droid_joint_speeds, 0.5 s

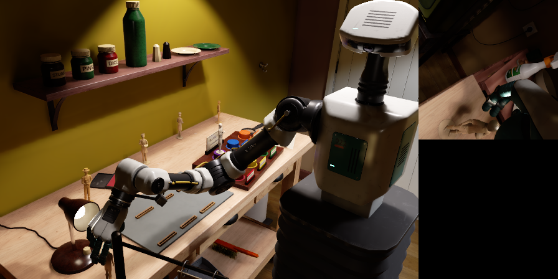R joints 18 37 100 39 -77 -25, 518 -420 997, 10 -24 -96, 90 44 -2, 44, tips 15 17 125, 24 76 125, 6 76 125, -10 40 66, -21 39 59. Torso joints 433. Base. Camera 888 289 1684, -67 -62 -42, -69 73 2

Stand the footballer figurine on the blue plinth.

[-0.02, 0.01, 0.00, 0.01, 0.02, 0.00, 0.55, 0.000, 0.000, 0.000, 0.000, 0.000, 0.000, 0.000, 0.000, 0.000, 0.000, 0.000, 0.000, 0.000, 0.000, 0.000, 0.000, 0.000, 0.000, 0.000]
